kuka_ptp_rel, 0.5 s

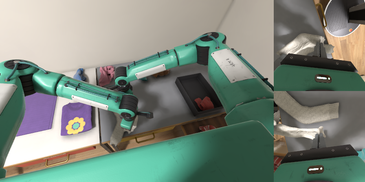R joints 84 20 -111 100 80 -69 -30, 513 -28 898, 0 0 -100, 92 40 0, 4. L joints 81 10 -113 117 70 -73 -8, 354 -31 899, 1 -1 -100, -86 50 -1, 2. Torso joints 733. Base. Head -12 54. Camera 128 -15 1514, 57 -12 -81, -21 -98 0

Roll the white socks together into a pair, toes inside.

R: PTP_REL {A1 -0.38, A2 -5.34, A3 0.19, A4 -0.02, A5 -0.37, A6 -0.74, A7 5.40}
R: GRIP(4.3)
L: PTP_REL {A1 0.07, A2 4.98, A3 -2.23, A4 7.35, A5 -3.71, A6 -0.28, A7 3.01}
L: GRIP(3.4)
SET_torso({t1 -2.8})
